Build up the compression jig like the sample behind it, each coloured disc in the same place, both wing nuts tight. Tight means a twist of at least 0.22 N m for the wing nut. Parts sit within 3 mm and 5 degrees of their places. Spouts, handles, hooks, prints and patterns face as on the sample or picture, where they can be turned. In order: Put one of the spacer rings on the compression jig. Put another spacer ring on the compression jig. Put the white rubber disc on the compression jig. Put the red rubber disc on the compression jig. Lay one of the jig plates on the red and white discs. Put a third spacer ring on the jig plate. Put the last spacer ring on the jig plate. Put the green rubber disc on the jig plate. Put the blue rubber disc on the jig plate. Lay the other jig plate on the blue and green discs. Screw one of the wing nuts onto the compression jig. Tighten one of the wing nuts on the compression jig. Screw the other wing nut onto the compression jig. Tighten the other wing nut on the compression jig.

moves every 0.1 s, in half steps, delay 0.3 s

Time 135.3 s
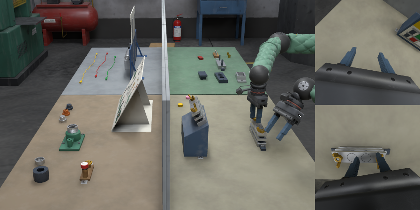C521 R611685677501600500475501597049e667620792 L608668603443579477463501593065e747631549

R541496510500480500500
R543496497500480500500
R538496486501478498500
R527498477501480498500
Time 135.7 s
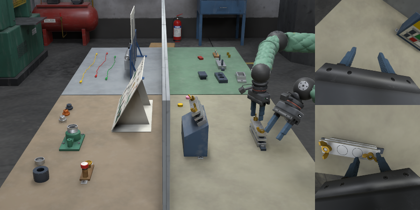C521 R615685684500600499460501592050e666620801 L608668603443579477463501593065e747631549

R517498470500480500500
R505498470500478500500
R493496474500478500500
R480496483500480500500
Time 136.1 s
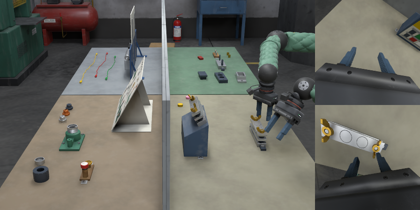C521 R622685682500600500448501585050e666620800 L608668603443579477463501593065e747631549

R474496493499480502500
R474498507497478501500
R474498521498478499500
R479496532500480500500
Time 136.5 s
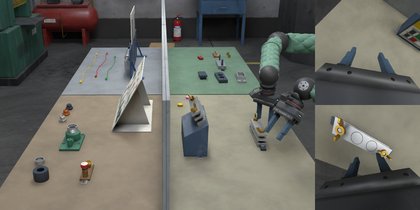C521 R621685676500600500434500575050e667620794 L608668603443579477463501593065e747631549

R489498538501480503500
R503498540499478502500
R515498539500478500500
R528498535500480500500
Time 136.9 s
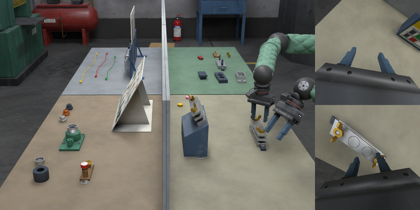C521 R615685678501600499423501563049e666621795 L608668603443579477463501593065e747631549

R534496525500480500500
R511498509500486500500
R471502493
R460508488
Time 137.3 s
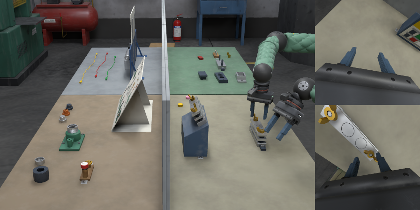C521 R617686686500600499413501550050e666621804 L608668603443579477463501593065e747631549

R478514493
R497510501
hold
hold
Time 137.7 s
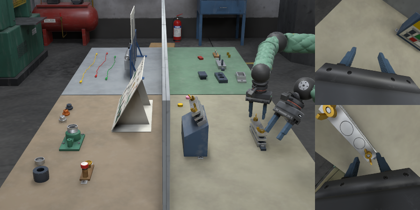C521 R614687686500600499410501544050e666623802 L608668603443579477463501593065e747631549

hold
hold
R502498501
hold
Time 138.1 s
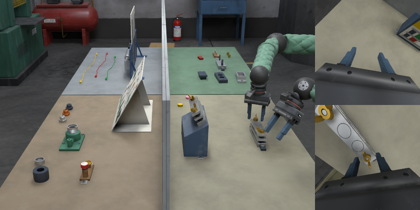C521 R614688686500600499410501544050e666623802 L608668603443579477463501593065e747631549

R502498501
hold
hold
R503496502500500500465
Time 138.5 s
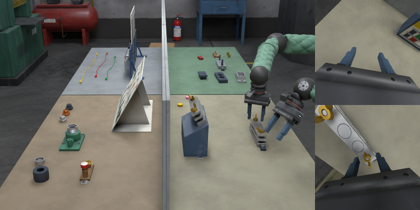C521 R613688685500600499410501544050e666623802 L608668603443579477463501593065e747631549

hold
R503496502
hold
R503496502500502500500
R503496502500520500500
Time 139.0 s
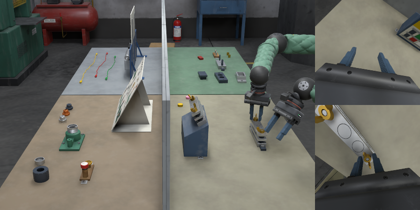C521 R614689685500600499410501544029e666623802 L608668603443579477463501593065e747631549

R503496502500540500500
R503496502500550500500
R503496502500550500500
R503496502500552500500
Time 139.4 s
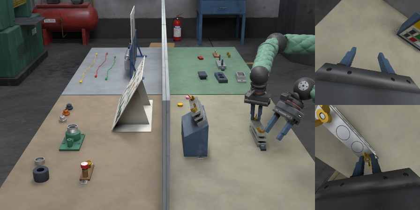C521 R614689685500600499415501553020e666623802 L608668603443579477463501593065e747631549

R503496502500552500500
R503496502500552500500
R503496502500550500500
R503496502500550500500
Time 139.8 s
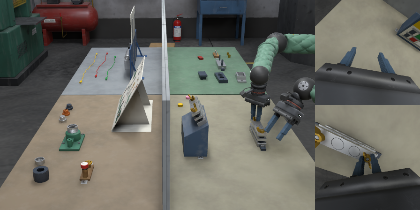C521 R614689685500600499442501581020e666623802 L608668603443579477463501593065e747631549

R503496502500550500500
R503496502500550500500
R503496502500552500500
R502496501500550500500
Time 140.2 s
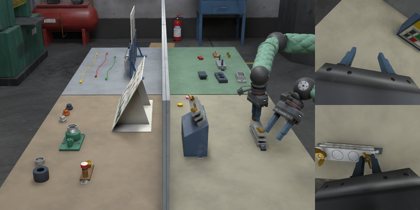C521 R614689686500600499476501597020e666622802 L608668603443579477463501593065e747631549

R502496501500552500500
R503496502500552500500
R503496502500548500500e501500484
R503496502500538500500
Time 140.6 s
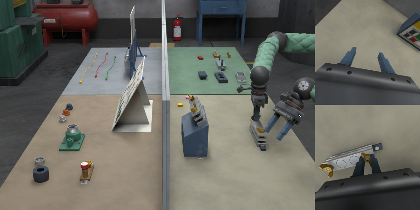C521 R614689685500600500514500599019e666621801 L608668603443579477463501593065e747631549

R501496503500526500500
R501496503500520500500
R503496502500494500500
hold
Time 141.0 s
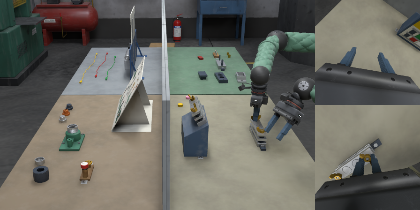C521 R614689685500600500543500590020e667620801 L608668603443579477463501593065e747631549

hold
L503496502
hold
R503496502500500500540
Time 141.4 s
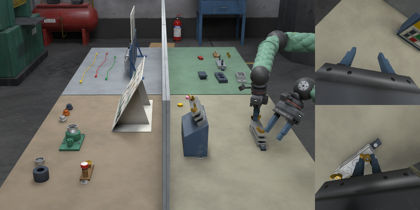C521 R614689685500600500542500591020e667620801 L608668603443579477463501593065e747631549

R503496502500500500540
R503496502500500500540
R502496504500500500539
hold
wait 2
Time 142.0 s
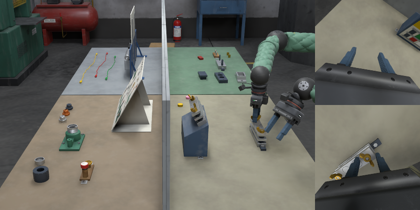C521 R614688685500600500542500591058e667620801 L608668603443579477463501593065e747631549

hold
R502494501
R502488501
R503474502
R503456502
R505450503501494506500
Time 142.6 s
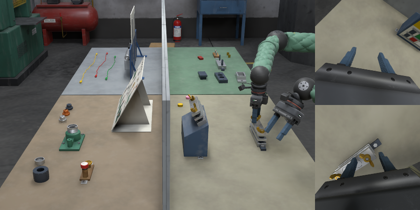C521 R614689686500600500542500591065e667620801 L608668603443579477463501593065e747631549

R508460503504482512500
R509474501505472518500
R509482501506468520500
R511484502506468520500
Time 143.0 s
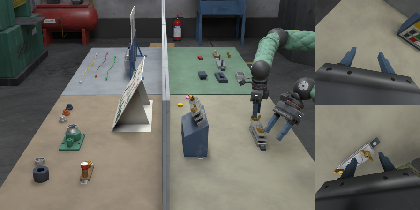C521 R614681686499600500541501591065e667616802 L608668603443579477463501593065e747631549

R512484500503468521500
R512484500503470521500
R512484500503468521500
R513484499500468522500
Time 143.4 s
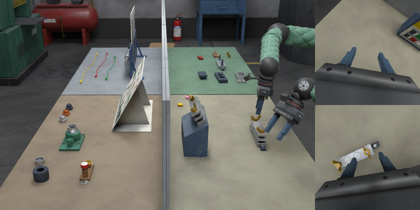C521 R616677686484599502519501598065e668609803 L608668603443579477463501593065e747631549

R514486497498468522500
R514486497497470519500
R514486497495470518500
R514486497494468520500
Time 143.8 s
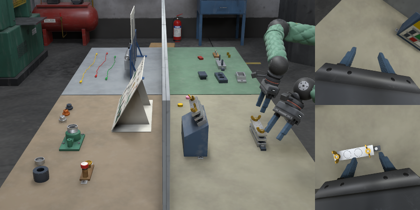C521 R618674685468595498495500600065e669605808 L608668603443579477463501593065e747631549

R515486495494468520500
R515484495492470519500
R515486495492472516500
R514488497493478515500e501508517
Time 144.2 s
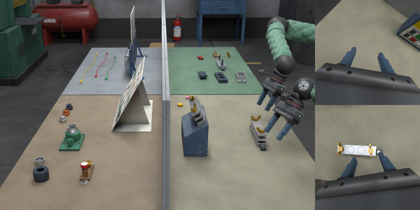C521 R620672684457590488475501597065e670603814 L608668603443579477463501593065e747631549

R510492499493484510500
R511492498496488507500
R510492499497492505500
R512490500498494503500
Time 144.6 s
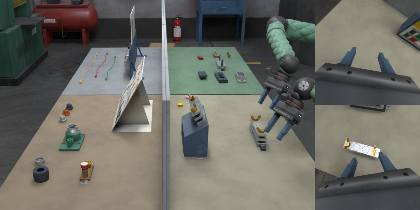C521 R623670683449582473453500588065e671603821 L608668603443579477463501593065e747631549

hold
hold
hold
hold
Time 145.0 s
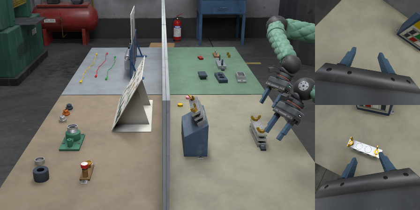C521 R625669682448579467447500585065e671604824 L608668603443579477463501593065e747631549

hold
hold
hold
hold
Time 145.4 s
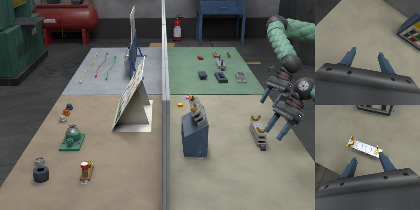C521 R625669682448579467446500584065e671604824 L608668603443579477463501593065e747631549

hold
hold
hold
hold
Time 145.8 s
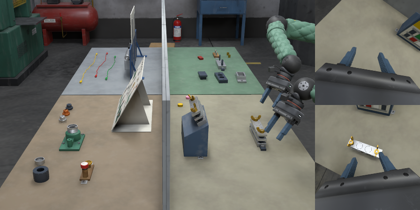C521 R625669682448579467447500584065e671604824 L608668603443579477463501593065e747631549

done
